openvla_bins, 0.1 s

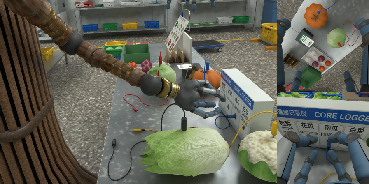R 311 39 976, 94 23 26, -11 91 -41, 44, tips 0 -31 179, 31 0 179, 0 32 179, -31 0 179. L 258 -433 1216, 5 91 41, -5 41 -91, 195, tips 0 110 179, 110 0 179, 0 -110 179, -110 0 179. Camera 571, -5 -91 -41

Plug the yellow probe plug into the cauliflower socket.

120 119 132 126 109 124 45 128 128 128 128 128 128 128 128 128 129 128 128 128 128 128 128 128 128 255 128 128 128 128 128 128 128 128 128 128 128 128
